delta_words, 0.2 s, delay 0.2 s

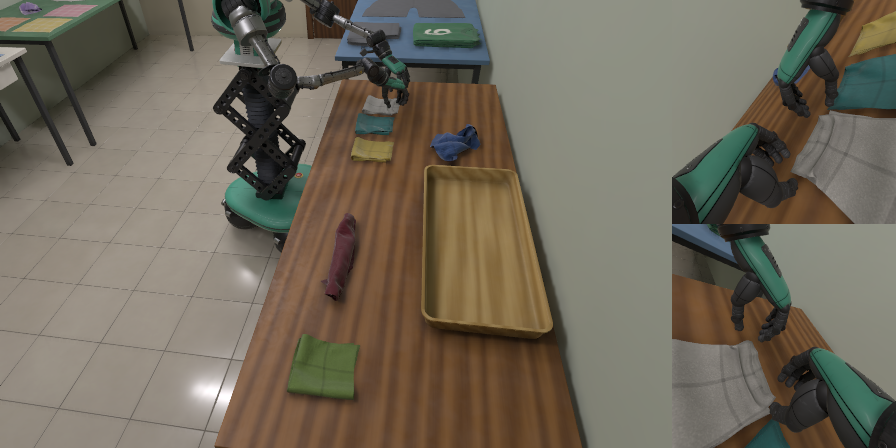R 205 849 1694, 11 99 6, 87 -12 48, 31, tips 15 24 124, 21 70 125, 4 70 125, -13 71 122, -28 72 110. L 223 849 1815, 8 99 -8, -71 12 70, 30, tips 15 -24 124, 21 -70 125, 4 -70 125, -13 -70 122, -28 -72 110. Base. Camera 1680, -2 66 75, 100 3 0

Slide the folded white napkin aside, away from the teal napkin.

R left 4 up 28 near 9 tipaway 1 cw 3 tipright 1 open 4t500498500i500502500m500502500r500502500l500502500 L left 2 up 29 away 10 tipnear 1 ccw 3 tipright 1 open 4t500501500i500498500m500499500r500498500l500498500 B500500500
